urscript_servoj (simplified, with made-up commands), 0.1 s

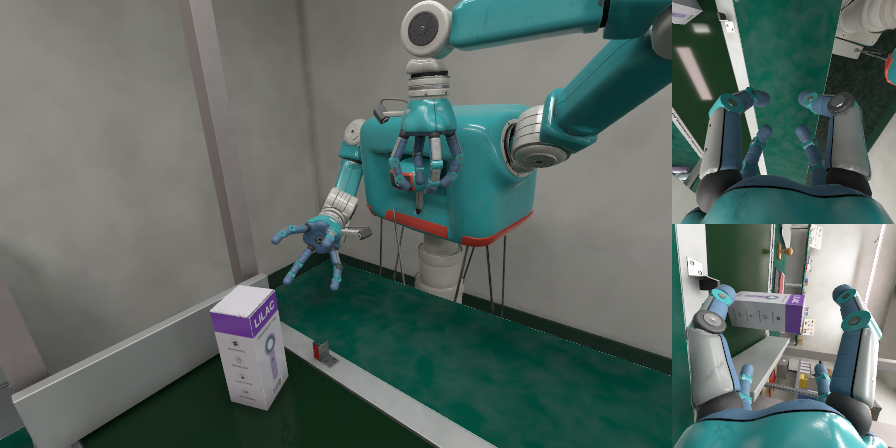R joints 35 1 -42 110 -9 -56 73, 500 87 153, 80 56 -21, 53 -49 70, 124, tips 0 -69 123, 69 0 123, 0 69 124, -69 0 123. L joints 128 79 -92 123 -56 88 -57, 347 235 297, 4 1 -100, -55 -83 -3, 46, tips 0 30 123, 30 0 123, 0 -30 123, -29 0 123. Torso joints 339. Base. Camera 769 593 435, -53 -78 -35, -81 58 -7
right: servoj([0.6028, 0.0202, -0.7245, 1.9230, -0.1496, -0.9853, 1.2690])
right: rq_move(5)
right: set_thumb([0.000, -0.069, 0.123])
right: set_index([0.069, 0.000, 0.123])
right: set_middle([0.000, 0.069, 0.124])
right: set_ring([-0.069, 0.000, 0.123])
left: servoj([2.2370, 1.3703, -1.6107, 2.1480, -0.9747, 1.5278, -0.9886])
left: rq_move(162)
left: set_thumb([0.000, 0.030, 0.123])
left: set_index([0.030, 0.000, 0.123])
left: set_middle([0.000, -0.030, 0.123])
left: set_ring([-0.029, 0.000, 0.123])
set_torso([0.339])
set_base([0.000, 0.000, 0.0000])

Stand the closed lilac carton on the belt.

halt
